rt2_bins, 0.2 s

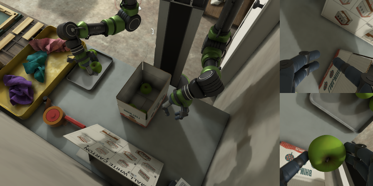R 396 -314 206, -22 22 -95, -86 -51 8, 60, tips 0 -38 145, 12 40 146, -12 39 146. L 521 137 251, 29 -8 -95, 21 -97 14, 23, tips 0 21 145, 12 -20 147, -12 -20 147. Base. Camera 838 112 1062, -40 -16 -90, -36 93 -1

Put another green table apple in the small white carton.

0 127 166 150 136 133 124 164 128 128 128 128 128 128 128 128 128 128 128 128 128 128 128 208 128 128 128 128 128 128 128 128 128 128 128 128
